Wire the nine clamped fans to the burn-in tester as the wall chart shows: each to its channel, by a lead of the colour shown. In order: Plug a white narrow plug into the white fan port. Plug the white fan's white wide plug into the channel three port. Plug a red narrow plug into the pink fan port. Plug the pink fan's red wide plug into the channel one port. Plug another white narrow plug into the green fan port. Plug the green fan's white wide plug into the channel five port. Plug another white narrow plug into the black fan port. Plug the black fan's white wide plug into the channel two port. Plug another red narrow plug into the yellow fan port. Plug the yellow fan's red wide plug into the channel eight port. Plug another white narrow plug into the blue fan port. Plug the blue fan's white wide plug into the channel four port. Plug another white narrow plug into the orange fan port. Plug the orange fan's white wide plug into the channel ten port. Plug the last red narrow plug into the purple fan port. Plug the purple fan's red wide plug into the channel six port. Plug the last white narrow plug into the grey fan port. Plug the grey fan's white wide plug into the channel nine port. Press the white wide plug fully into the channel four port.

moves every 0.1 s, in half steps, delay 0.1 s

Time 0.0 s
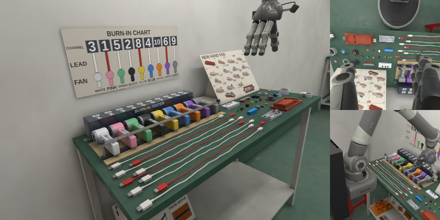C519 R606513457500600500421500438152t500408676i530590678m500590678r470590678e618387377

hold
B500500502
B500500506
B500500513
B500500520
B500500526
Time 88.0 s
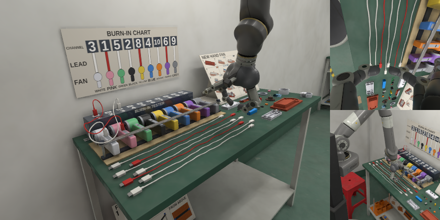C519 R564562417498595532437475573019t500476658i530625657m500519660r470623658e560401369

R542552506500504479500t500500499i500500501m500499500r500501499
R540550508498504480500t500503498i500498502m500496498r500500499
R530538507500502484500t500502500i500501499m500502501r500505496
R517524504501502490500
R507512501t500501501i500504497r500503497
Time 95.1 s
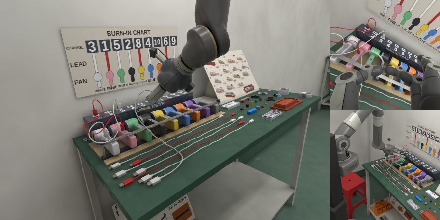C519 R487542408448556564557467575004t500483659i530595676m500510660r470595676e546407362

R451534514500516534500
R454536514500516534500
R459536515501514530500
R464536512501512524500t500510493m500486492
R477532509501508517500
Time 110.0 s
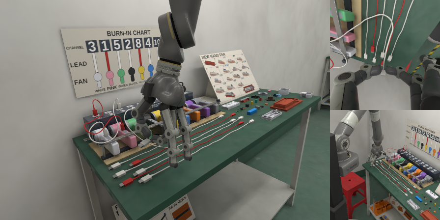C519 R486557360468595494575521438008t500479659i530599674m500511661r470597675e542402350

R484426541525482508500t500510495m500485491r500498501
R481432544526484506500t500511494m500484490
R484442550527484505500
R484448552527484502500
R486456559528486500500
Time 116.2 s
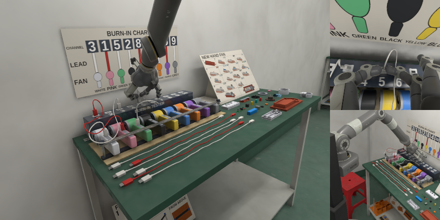C519 R466555461467578553579492561007t500480659i530594677m500511662r470594676e531435364

R500520500t500511494m500483489
R503524500t500512493m500481488
R502528501t500513492m500479487
R504528501498500499500t500514492
R502526501t500514493m500478486
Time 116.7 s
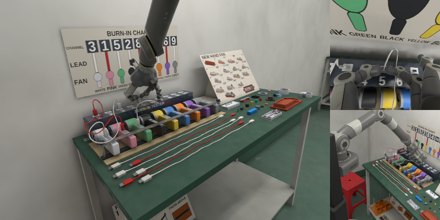C519 R466557460469580551579492561008t500480658i530594677m500511661r470595676e529437363

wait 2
R503520500
R503518500
R502514501
R500508500
R500502500
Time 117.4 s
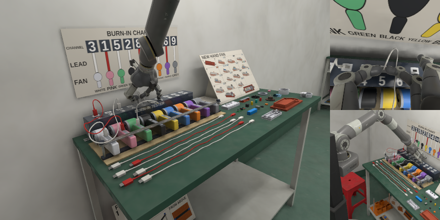C519 R466557460469581550579492561008t500480658i530594677m500511661r470595676e529438363

R500498500
R500496500
hold
Rt500512493m500480487r500499501
Rt500511494m500483489
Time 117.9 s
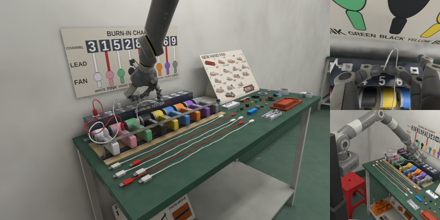C519 R466557460470581550579492561007t500480659i530594677m500511662r470595676e529437363

Rt500508496i500499500m500488493r500498501
Rt500507496r500499500
hold
Ri500501499r500501500
Rt500504498i500501500m500494497
R500500500t500500501i500500501m500499500r500499500
R501500498t500498500i500499500m500502500r500499500
Rt500497500i500499500m500503500
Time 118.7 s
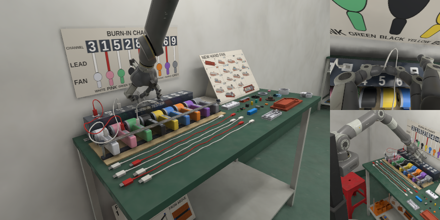C519 R466557460470581551579491561008t500480659i530594677m500511662r470594677e529437363

Rt500495500m500505500
R500502500t500493499i500510496m500511499r500509496
Rt500497499i500520489m500508499r500520489
Rt500501499i500522487m500505499r500520489
Ri500518489m500501499r500519487
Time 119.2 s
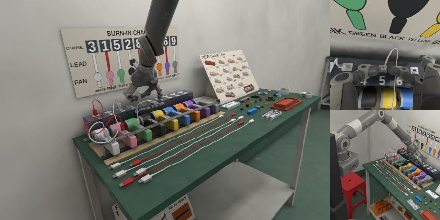C519 R466557460470581551579491561022t500474659i530601673m500520661r470601673e529437363

R501494496i500513491r500514490
R505486491i500509493r500510492
R507474485i500505495r500506495
R512464479t500497500m500504500
R519454471t500488501i500504497m500512500
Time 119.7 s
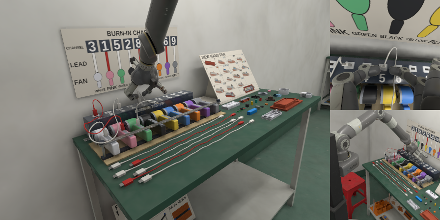C519 R467554458470581551579491561021t500476658i530622659m500521660r470623658e530433362

R527450465t500486502i500503497m500515502
R538448459i500505496
R546452452500498497500i500502498r500501500
R554460449501496493500
R562472448503492487500
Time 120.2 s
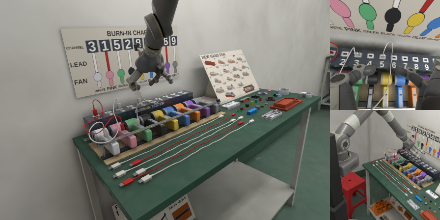C519 R476541448469581551578491562049t500463660i530624657m500535662r470624657e535414355

R571482450504488480500
R577490452505486475500
R578494454505484475500
R580496455505484475500
R580500461505484473500
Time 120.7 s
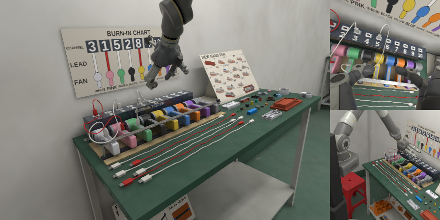C519 R495536434477583551567475570051t500462660i530625657m500536662r470625657e540401344

R578504467505482473500
R573508475504480474500
R572512483501478474500
R569516490498478475500
R566518496498476475500
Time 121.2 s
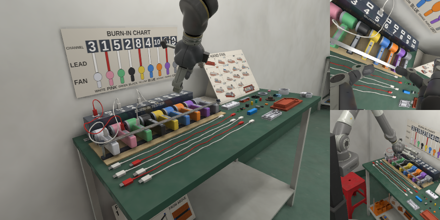C519 R517537425487585552545459579051t500462660i530625657m500536662r470625657e542396338

R565522500498474475500
R563524506498474477500
R563526506497476476500
R561526505497474476500
R560524506497474476500
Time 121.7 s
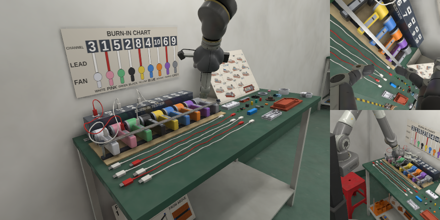C519 R535543426495588548514453587051t500462660i530625657m500536662r470625657e544396344

R563524506497474476500t500504498m500497498
R563524506497474476500t500512498m500488498
R561524505498474477500t500512498
R563526506498474477500m500489499
R563526506497476476500t500507499e484528518
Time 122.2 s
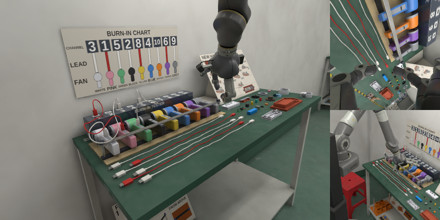C519 R552550427503589545480456588034t500470659i530625657m500528661r470625657e544400351

R559528505495476478500m500495500e484530518
R556532505494478479500t500502500m500496500e488532524
R553538506491480482500t500502500e494534532
R549542504490482484500t500503500m500498500e499536538
R546546505489484485500t500500499m500498499
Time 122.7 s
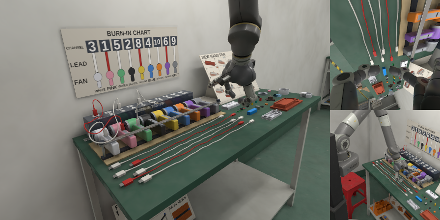C519 R569559429511590542452468582020t500476658i530625657m500520660r470625657e542409358

R541550504486486486500t500503498i500496504m500493497r500496503
R540552502485486487500t500500499i500500501m500499500r500499500
R534550503486488491500t500503499i500497503m500496499r500497502
R524536502491492492500t500501501i500501499m500503502r500503498
R517522501494496495500
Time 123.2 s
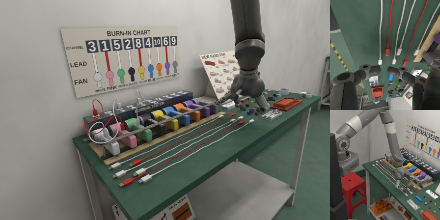C519 R580573429517593532438485577014t500478657i530623658m500516659r470622658e546419372

R507510498497498497500
R503502500i500503497
hold
hold
R500504500
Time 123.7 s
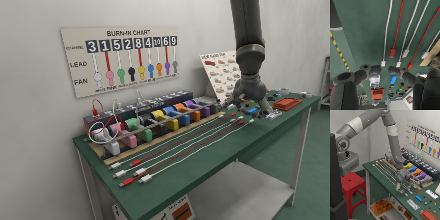C519 R582576430519593530436489576015t500479658i530623659m500518660r470625657e547421375

R500512500
R499520502
R499526502
R498526499499498502500
R500522497
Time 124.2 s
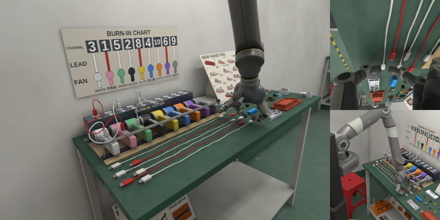C519 R582580430519593530436489576015t500479658i530622659m500518660r470625657e545425376

R500516500
R499512502
R500508500
R500508500i500502498
hold
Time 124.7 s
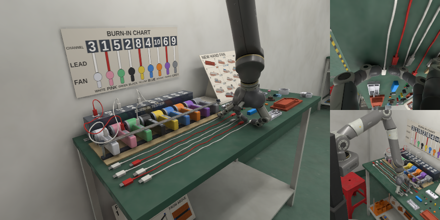C519 R582584429519594530435489575015t500480657i530623659m500518660r470625657e545429377

Rt500504502i500502498m500495500
hold
Rm500495500
Rt500503501m500495500
Rt500502501m500495500
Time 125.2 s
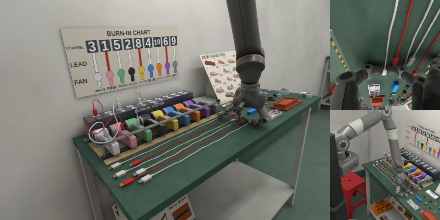C519 R582584429519594530435489575006t500484657i530623659m500514660r470625657e545429377

Rt500498501m500498499
Rt500500499i500499500m500496497r500498502
Rt500501499i500495504m500495496r500493506
Ri500491507r500490508
R500502500t500503500i500490508m500495498r500491507
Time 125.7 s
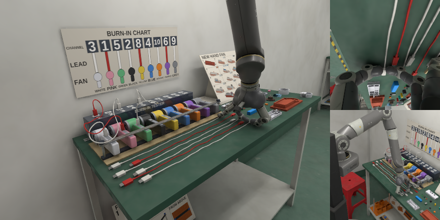C519 R582584430518594530435489575005t500483656i530621660m500512660r470623659e545429377

R500498500i500490507r500492506
R501492498i500491507m500494497r500492505
R504486498498502496500m500494497r500492505
R504480498t500504498i500496503r500492505
R500478500m500495498r500492505
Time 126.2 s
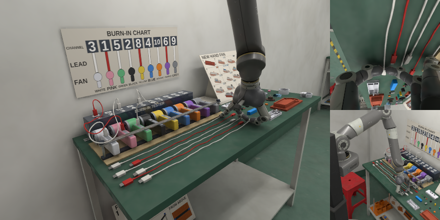C519 R582582430518593531435488575005t500483658i530610669m500511660r470609669e545427376

R500482500t500502499i500502499m500497499r500494503
R500490500i500504497r500499500
R500496500i500506496r500504497
Rr500507496
Ri500506496r500506497
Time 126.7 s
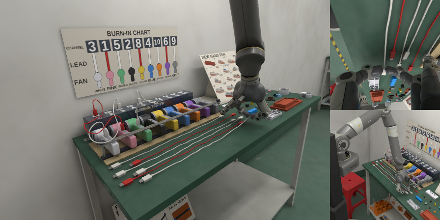C519 R582578430519593530435489575005t500483658i530610669m500511660r470603672e547423375

hold
R500494500t500504499i500501499m500494497r500501500
R502482501502502501500t500504498i500497502m500493496r500495503
R503464500505506504500t500505498i500496502
R503444500506508508500i500497502r500495503
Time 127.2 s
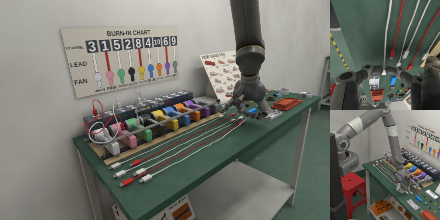C519 R582576430519593530436488576005t500483658i530612667m500511660r470608670e547421375

R504430501508512512500r500494503
R507426501508514515500t500505497i500502499m500492496
R509428502509516518500t500506497m500490495r500495502
R509430502510520522500t500507496m500489494r500495502
R504436501511522525500t500508496m500488493r500495502
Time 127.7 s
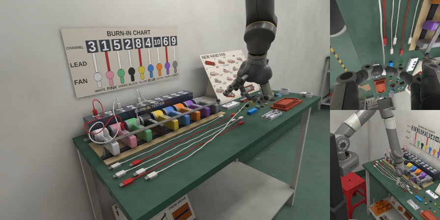C519 R583558430511593536448475581004t500483658i530607671m500511660r470600674e557404369

R494444500508522528500t500509495m500486492e564444481
R470456495507520529500t500510494m500485491e552456481
R441472489505518531500e533470483
R418484483504516532500
R406490481506514534500
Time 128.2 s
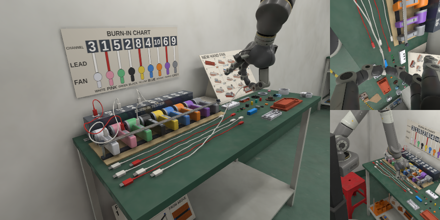C519 R577544429495590543474457587004t500483659i530608670m500511660r470595676e570390363

R403490481506514534500
R402492480504516535500
R402494480504516535500
R403494478504514532500
R403492478504514532500
